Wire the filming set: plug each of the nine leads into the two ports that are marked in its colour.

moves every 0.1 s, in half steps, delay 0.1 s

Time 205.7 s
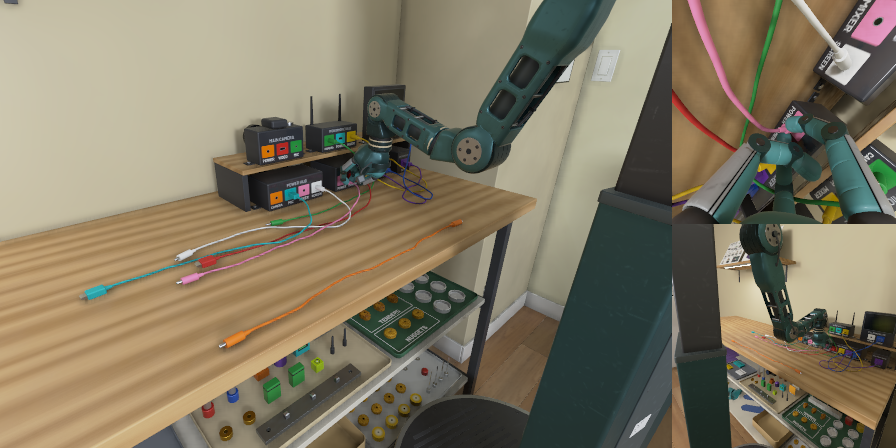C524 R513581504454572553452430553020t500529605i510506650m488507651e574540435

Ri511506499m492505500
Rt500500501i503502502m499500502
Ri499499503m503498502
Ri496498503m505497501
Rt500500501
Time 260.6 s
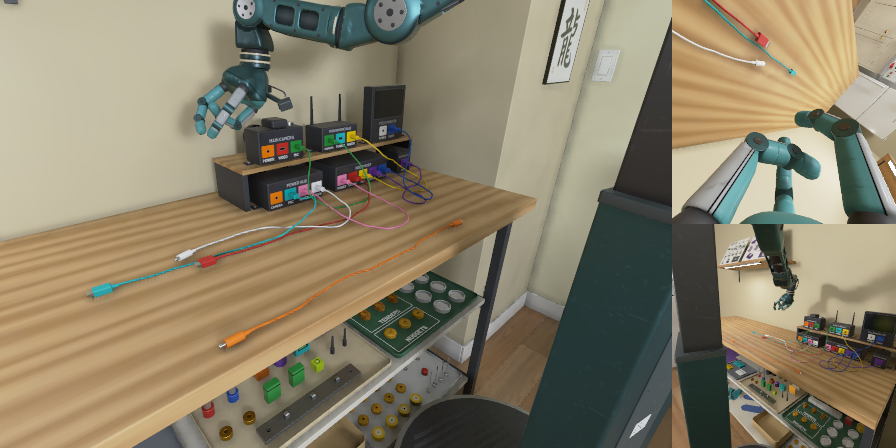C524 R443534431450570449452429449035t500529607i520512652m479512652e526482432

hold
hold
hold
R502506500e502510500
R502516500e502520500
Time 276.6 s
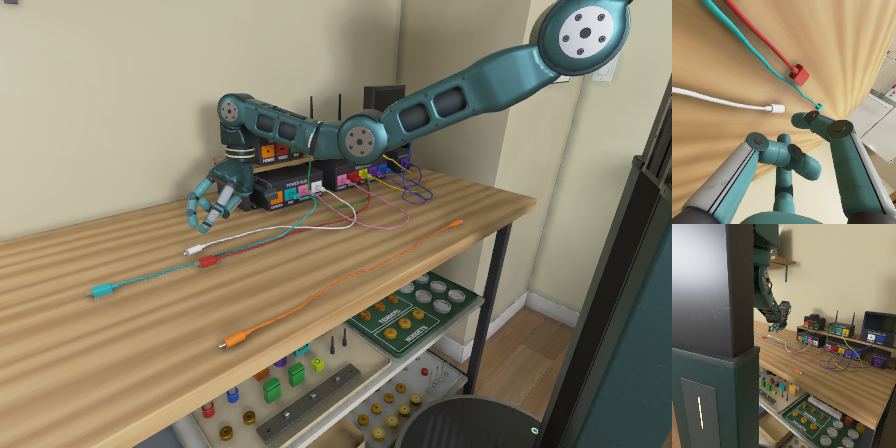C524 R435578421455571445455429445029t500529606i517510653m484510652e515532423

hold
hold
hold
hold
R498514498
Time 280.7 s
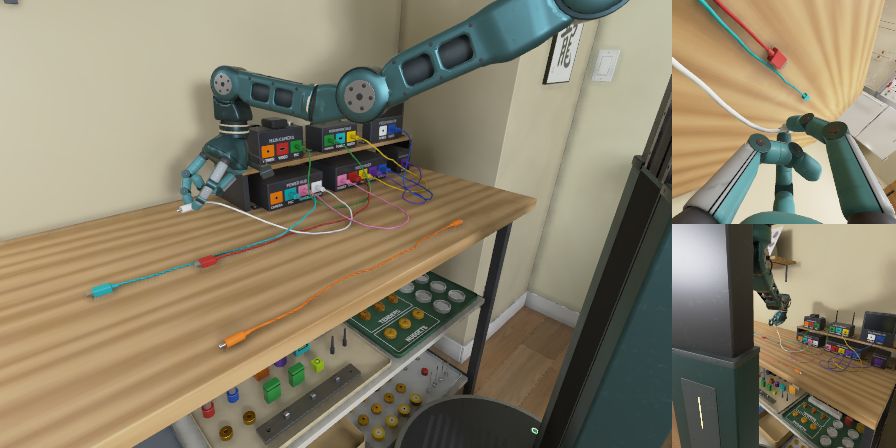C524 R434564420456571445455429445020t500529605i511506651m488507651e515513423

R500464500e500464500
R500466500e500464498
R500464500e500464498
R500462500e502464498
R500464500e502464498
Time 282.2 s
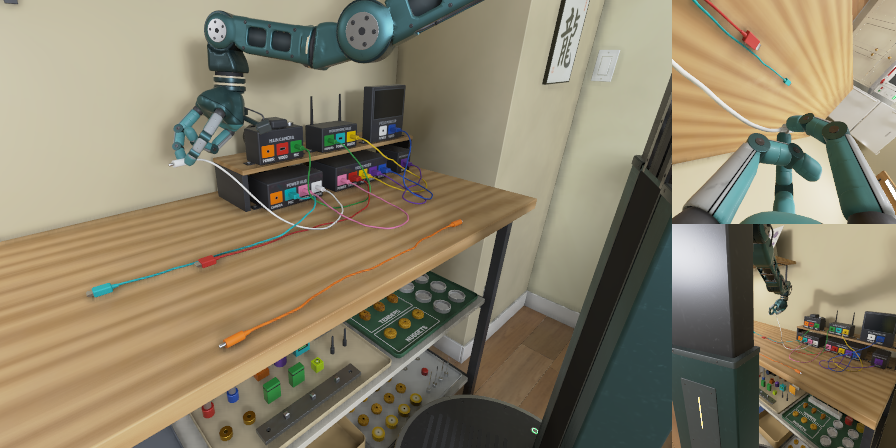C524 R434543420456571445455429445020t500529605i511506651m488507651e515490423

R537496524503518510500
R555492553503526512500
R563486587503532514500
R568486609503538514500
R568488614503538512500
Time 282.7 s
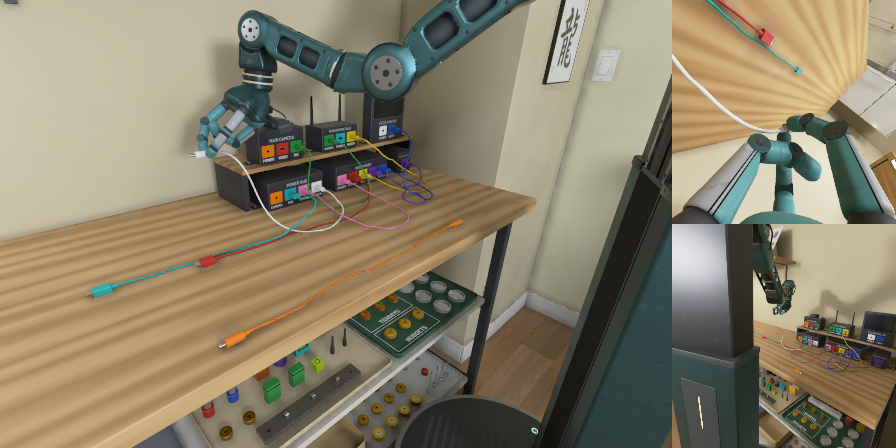C524 R443541432441568456452427452020t500529605i511506651m488507651e528506425

R568488611503536510500
R572488608502536508500
R576490604502536506500
R580492602502536506500
R584492602502536506500
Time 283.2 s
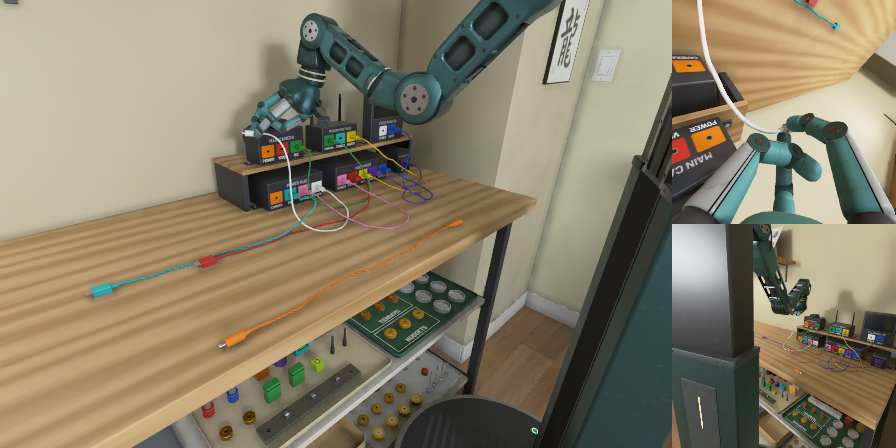C524 R462538462424562481445423468020t500529605i511506651m488507651e544516432

R585494600502538504500
R587496595500538504500
R591498593500536502500
R595502591500536502500
R597504587500538502500
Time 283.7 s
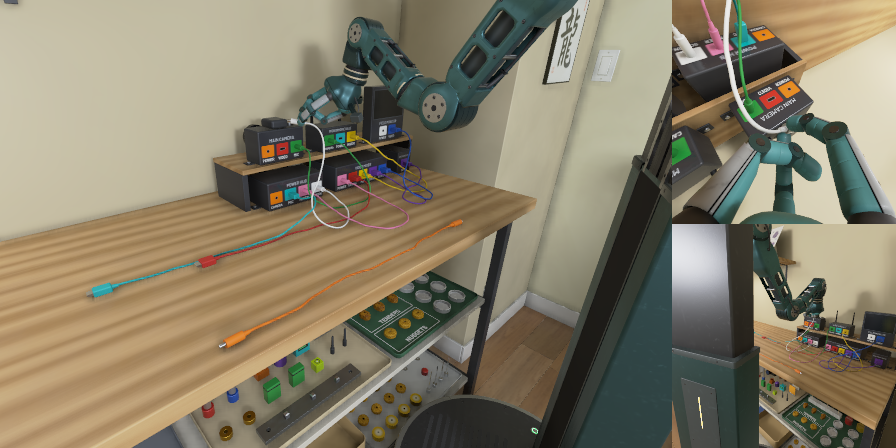C524 R484536489420559509440421487020t500529605i511506651m488507651e557520438

R599506583498538500500
R600508581496538500500
R604512579496536498500
R606514574494536498500
R606516572494538498500
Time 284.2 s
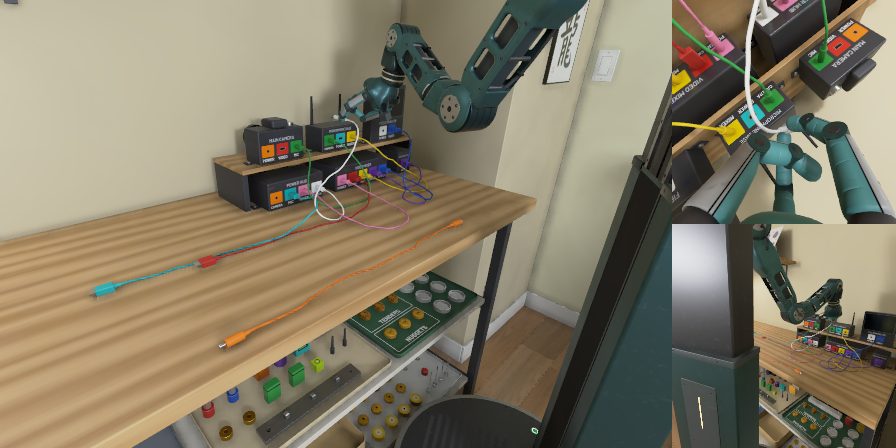C524 R511538513427559534440421510020t500529605i511506651m488507651e567521442

R608522570492538498500
R608526568490536497500
R606530566488536497500
R596536563486534497500
R579540562486532497500
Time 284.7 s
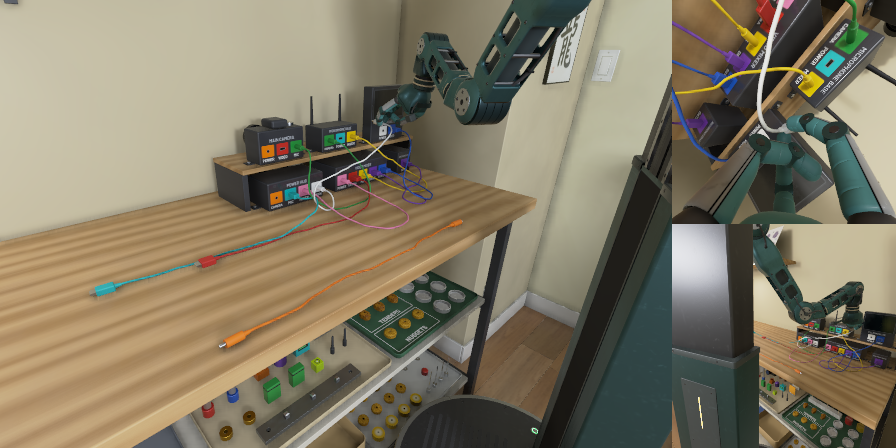C524 R540545532442564550446424536020t500529605i511506651m488507651e577519450

R543534554488522497500
R506522544490512499500
R490512529494506498500
R491506513
R496502504
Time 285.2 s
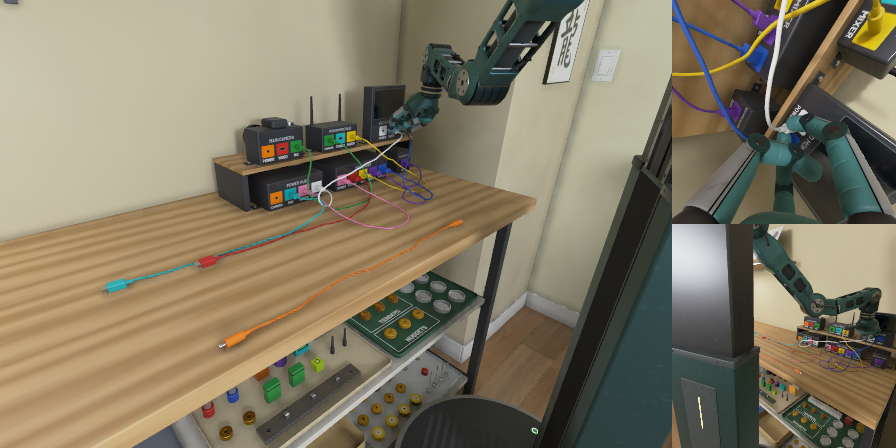C524 R550553545452570552453429552021t500529605i511506651m488507651e578510460

hold
hold
hold
Ri493496499m507496500
Rt500500499i482490488m517490490
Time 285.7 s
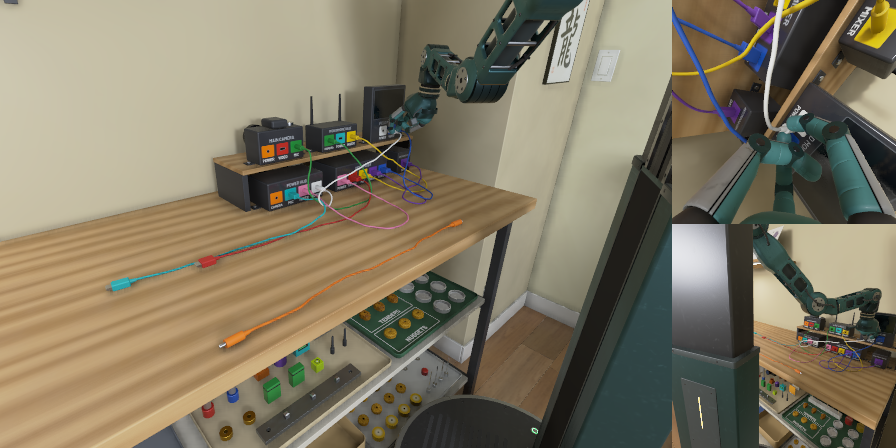C524 R549553546453571553453429552020t500529605i511506651m488507651e578510460

hold
Ri481489487
Rt500500501i483490488
Rt500500502i483490489m517490489
hold
hold
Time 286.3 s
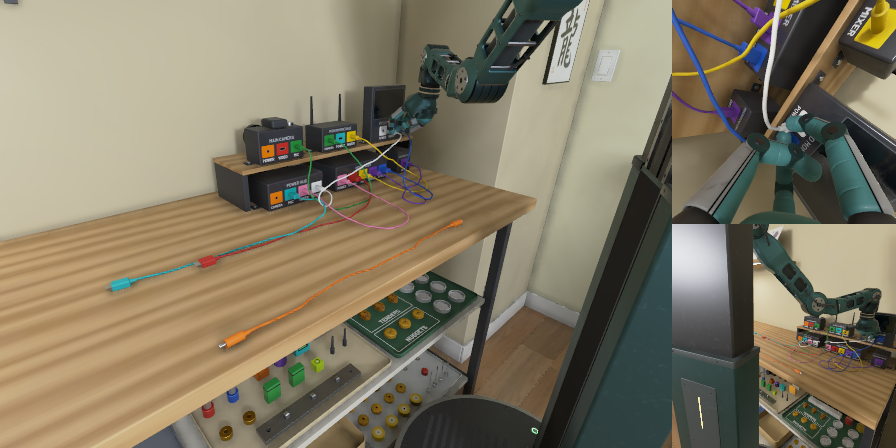C524 R549553546453571553453429552020t500529606i510506651m489507652e578510460

hold
R496500504498500498500
R492500508498498498500
R491500511
R492500508
R494500506
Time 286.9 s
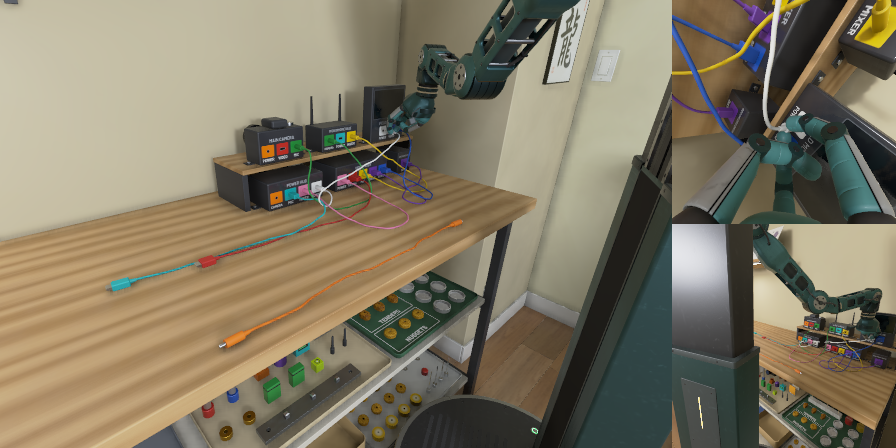C524 R548553547453572551452430553020t500529606i510506651m489507652e577508462

R496498506
R496498506
R496500504
R496500504
hold
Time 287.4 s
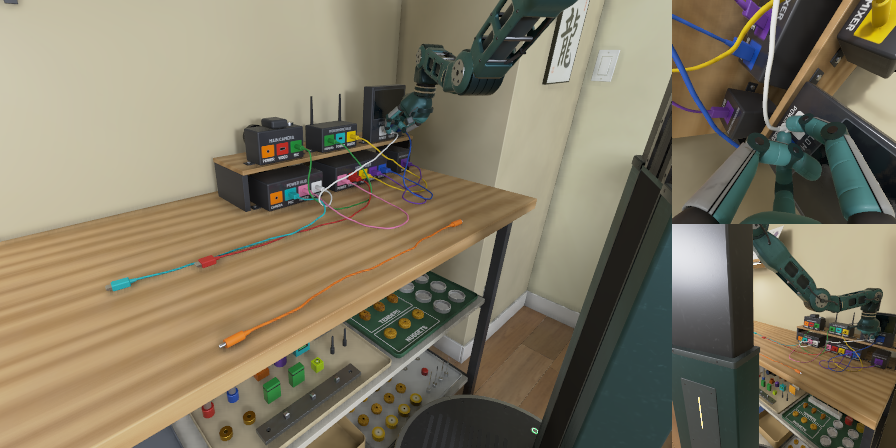C524 R547553549453572551452430553020t500529606i510506651m489506652e576506464

hold
hold
R494500506
R492500508
R491500511
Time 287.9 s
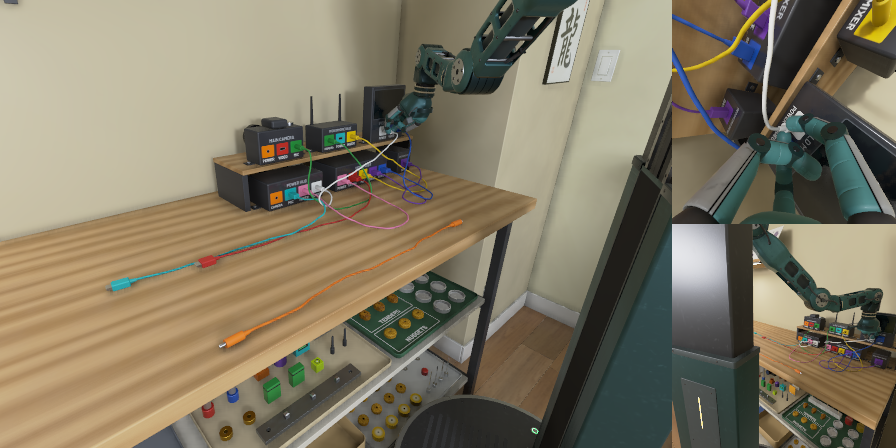C524 R547553549453572551451430553019t500529606i510506651m489506652e576506464

R491500511
R491500511
hold
R494500506
R498500502
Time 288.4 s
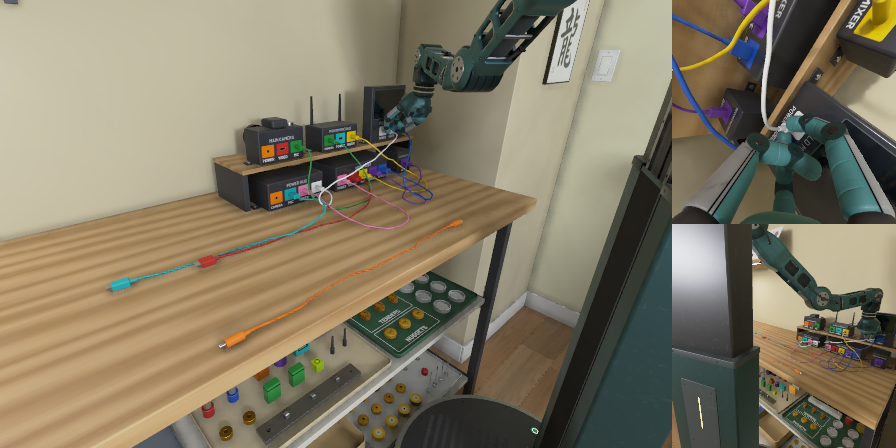C524 R546553549453572551451430553019t500529606i510506651m489506651e576505465

R498500502
hold
hold
Rt500500499i505503500m494503500
Ri508505499m491505499
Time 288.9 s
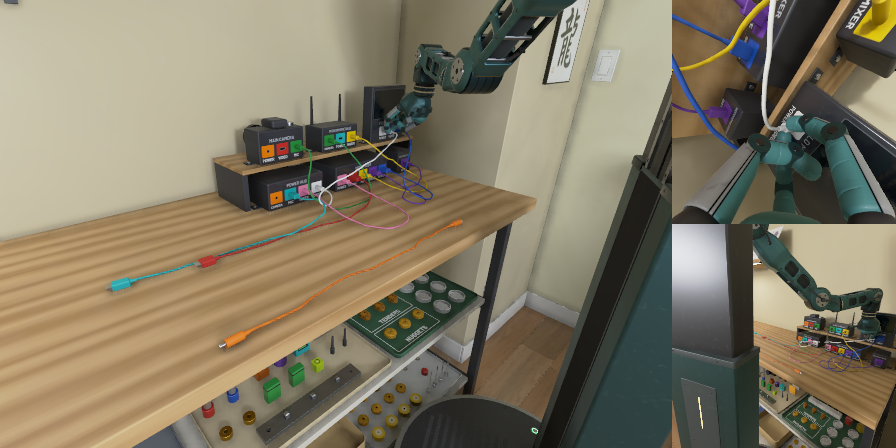C524 R546553549453572551451430553020t500529606i510506651m489507651e576505464

Ri510506499m490506499
Rt500500501i505503501m496502501
Ri499499502m502499502
Ri496498502m505497502
Ri496498501m505497501
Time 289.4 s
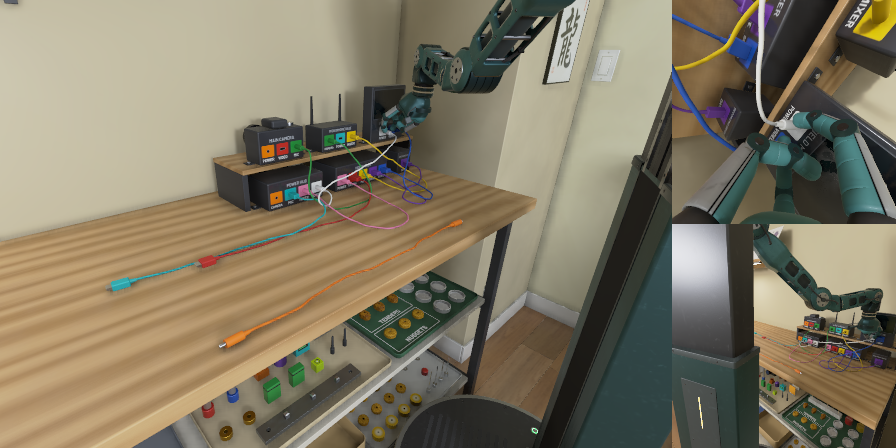C524 R546553550453571551452430553030t500529606i517510652m482510652e576505464

hold
hold
hold
R505506490502502502500
R511512481
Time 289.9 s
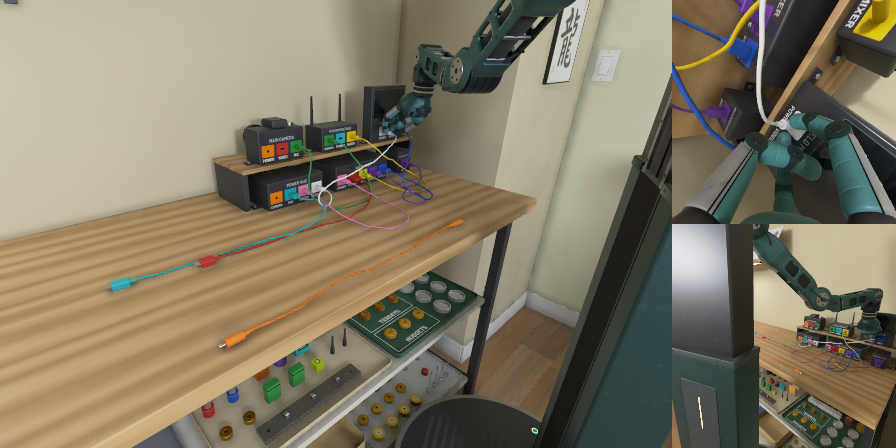C524 R546553550453571552452430552025t500529606i514508652m486508653e576505464

R511512483
R506506492
hold
hold
hold
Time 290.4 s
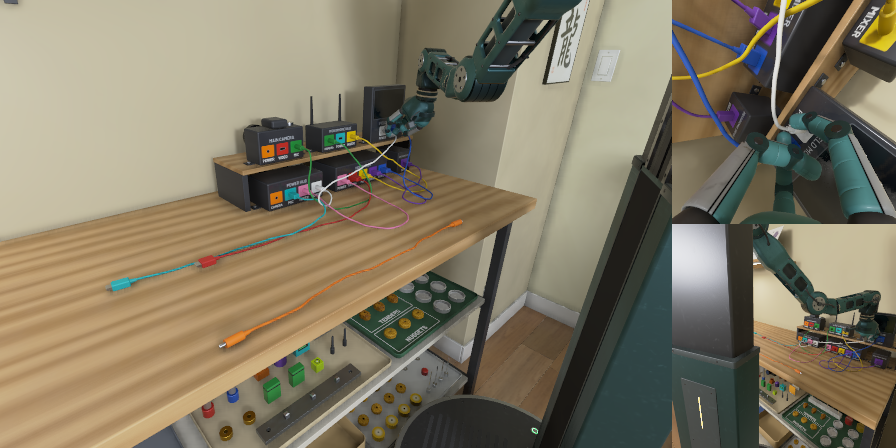C524 R548555547453571553453429552025t500529606i514508652m486508653e577509461

hold
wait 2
Ri491495499m508495499
Ri482490490m517490490
hold
Ri481489486m518490487
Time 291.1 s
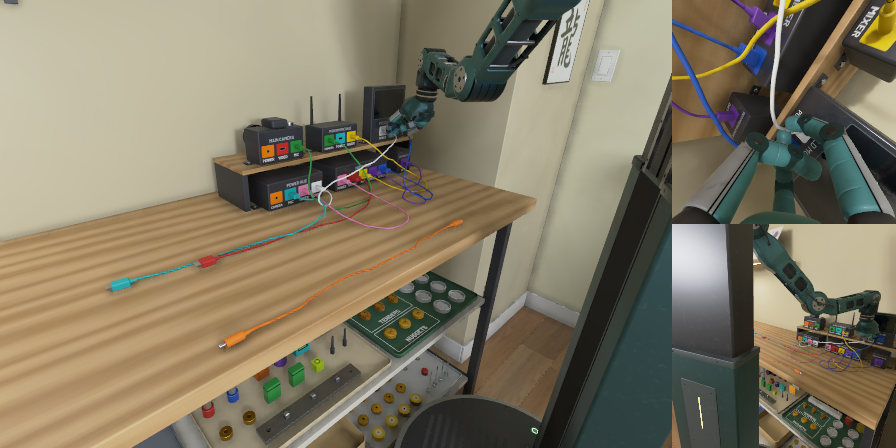C524 R548555547453571553453429552017t500529606i509505651m491505651e577509461

Ri481489486m519489486
hold
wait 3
R502494502
R500492506
R497492510
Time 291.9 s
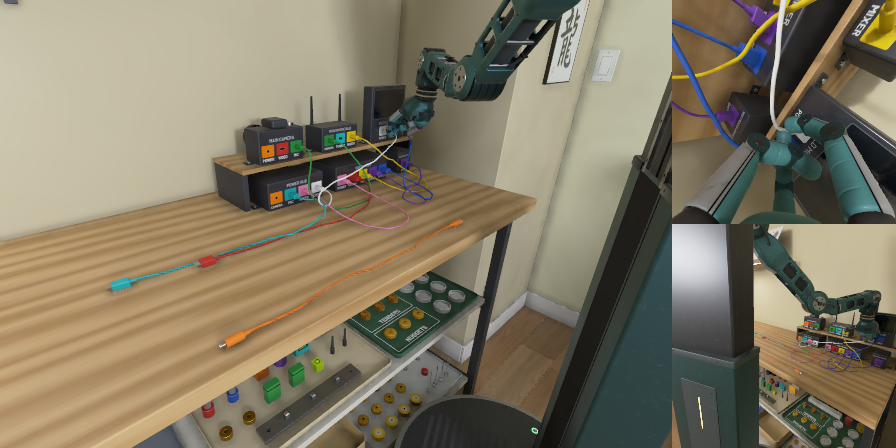C524 R548555547453571552453429553016t500529607i509505650m492505650e577509461

R489492515
R483492521t500500499
R477492525
R476490529
R474490531
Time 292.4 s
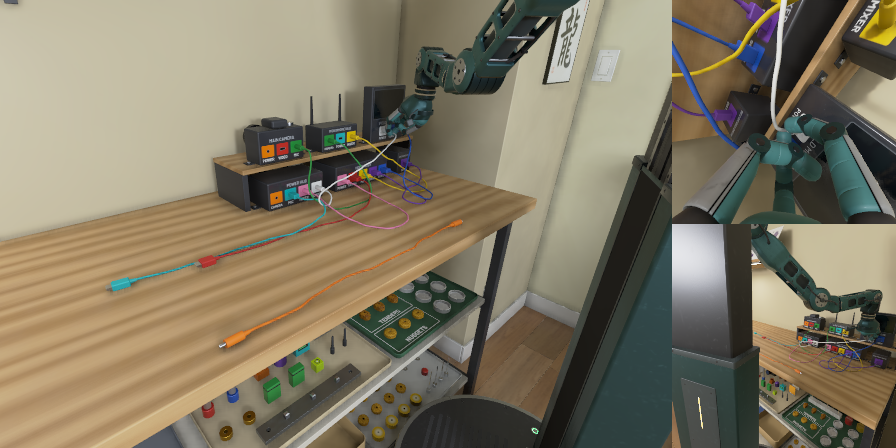C524 R547554549453572551452430554016t500529606i508505650m492505650e576506464

R476492529t500500501
R475492527
R485494517
R492496506
R494496504
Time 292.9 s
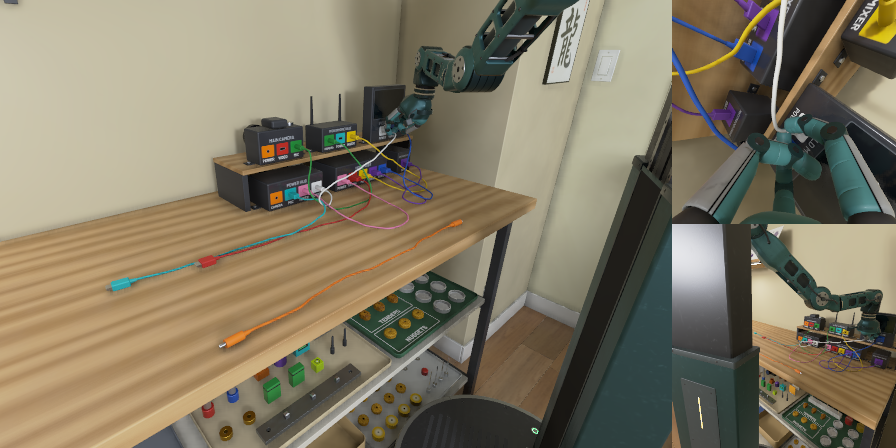C524 R547555549453572551452431554016t500529607i508505649m492505650e576505465

R494496506
hold
hold
Rt500500499i509505499m491505499
hold
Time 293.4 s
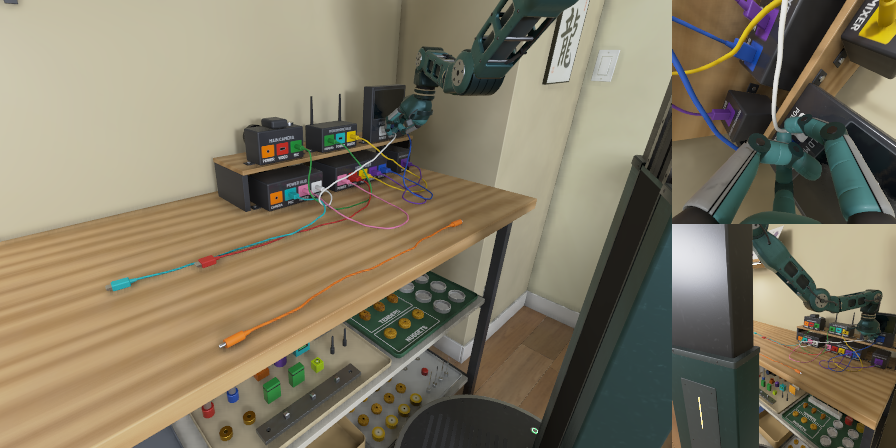C524 R547554549453571552452430553016t500529606i509505650m492505650e576506463

Rt500500501i509505499m491505499
R498498500t500500501i511506500m490506498
Ri504502502m495503502
Ri500500503m499500504
Ri497498503m503498503
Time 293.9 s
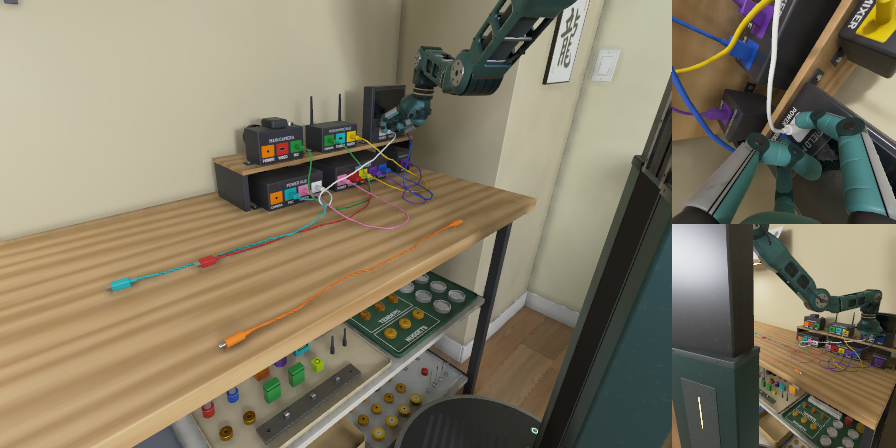C524 R546554549453571552453429552035t500530607i521512649m479512649e576506463

Ri497498502m503498502
hold
hold
hold
R507478488508498502500
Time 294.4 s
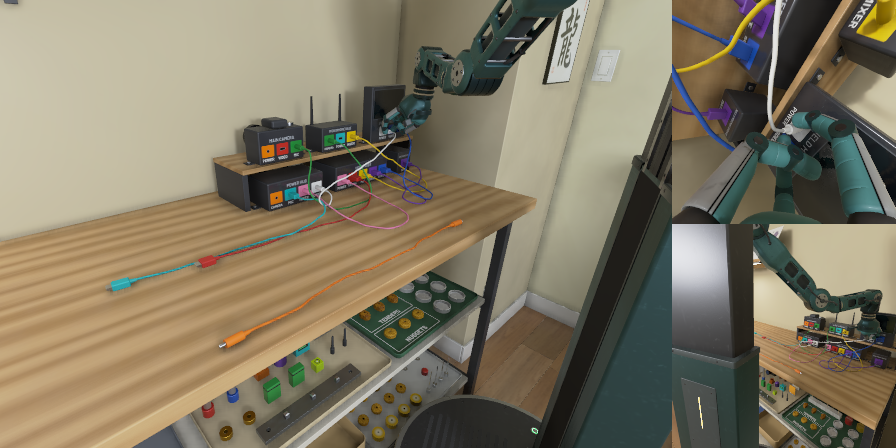C524 R546554549453571553453429552030t500530607i517510652m482510652e576506463

R510458469516494503500
R481456439520486505500
R441466417518480505500
R415480406514476503500
R407490407510474501500
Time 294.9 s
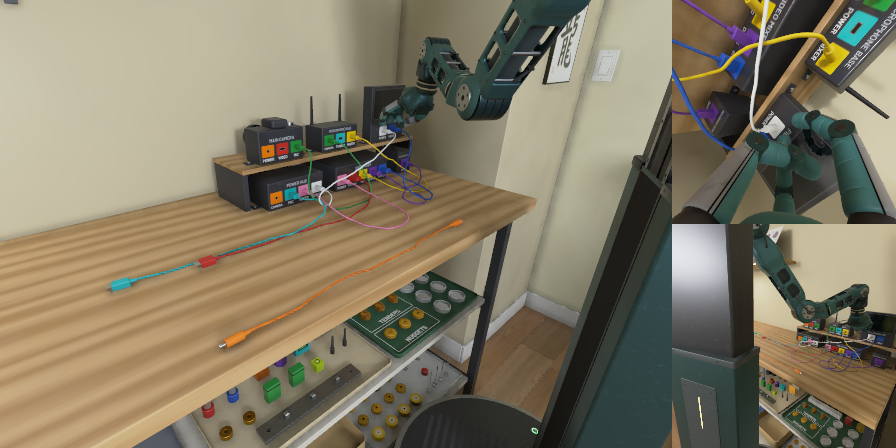C524 R540545536445561556450421537030t500530607i517510652m482510652e577517451

R407496409506474502500
R409500409504474502500
R413502407502472504500
R415502404502472504500
R417502402502474502500
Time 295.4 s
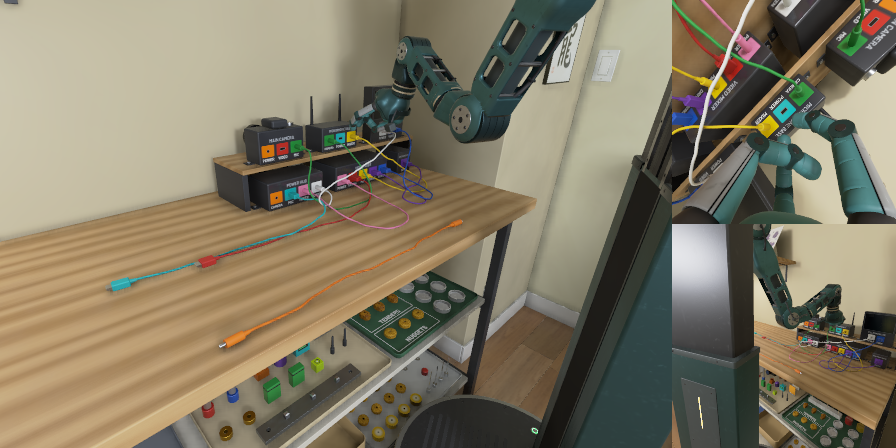C524 R516544510431558544445419520030t500530607i517510652m482510652e571526436

R419504400500474500500
R422508398500472500500
R426510398498472500500
R430508396498472502500
R434508391498472500500
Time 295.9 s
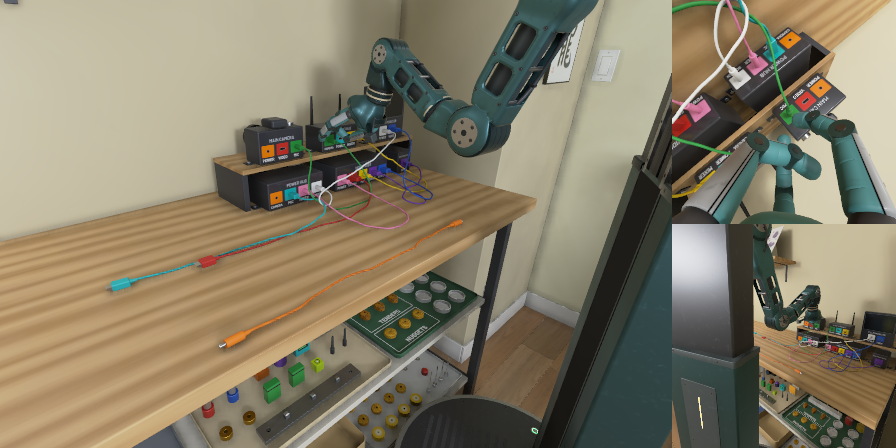C524 R495546483423558527441419506030t500529607i517510652m482510652e567529425

R438510389498472500500
R442512387498472498500
R446514385498472498500
R450516385496472498500
R456516382496472498500
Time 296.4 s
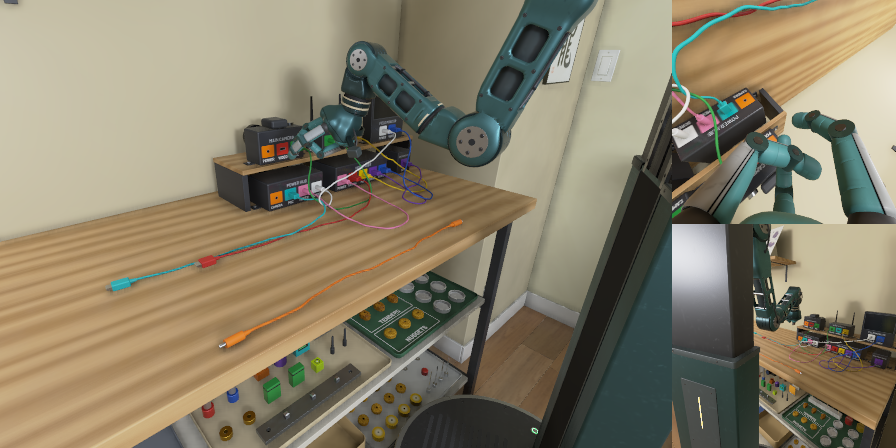C524 R479549451420559506441420492030t500530607i517510652m482510652e565531415

R461516380496470496500
R465518380498470496500
R469518379498472496500
R475520377498472494500
R481522377498472494500
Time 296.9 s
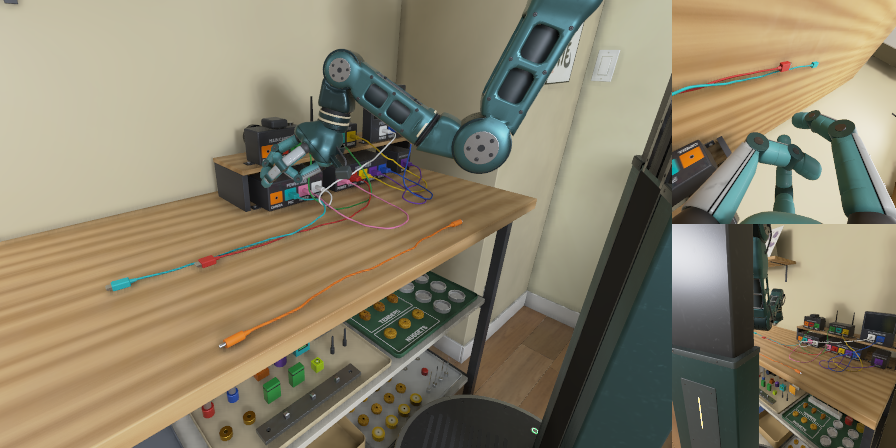C524 R470554418423562484441422479030t500530607i517510652m482510652e563531408

R485524377498472494500
R491526376498472492500
R497528376498472492500
R501530376500474492500
R505534378500474492500
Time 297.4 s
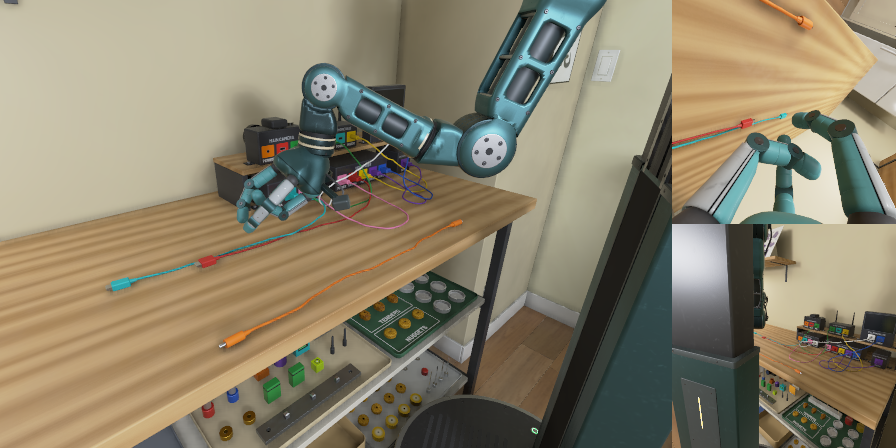C524 R468561384434566465443425465030t500530607i517510652m482510652e559530401

R510540381500474492500
R512552397500478494500
R514562419502482494500
R512562453
R507552482500496498500
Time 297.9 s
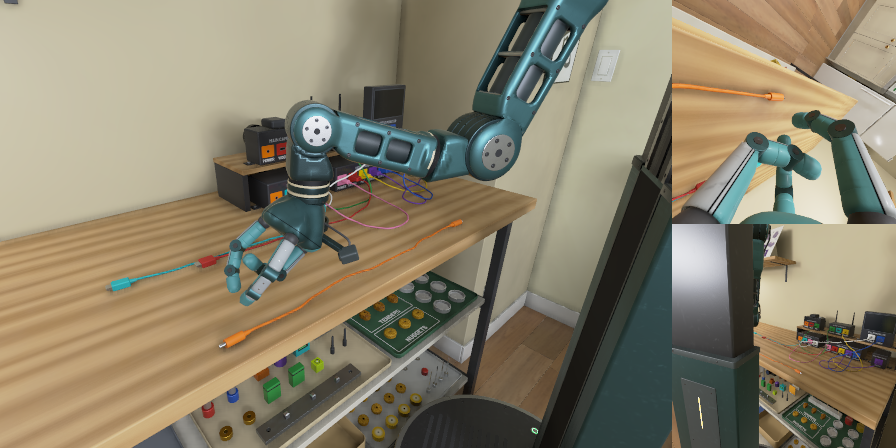C524 R472575357446571454447429453030t500530607i517510652m482510652e557529393

R504534498
R502516502
R500506502
hold
hold
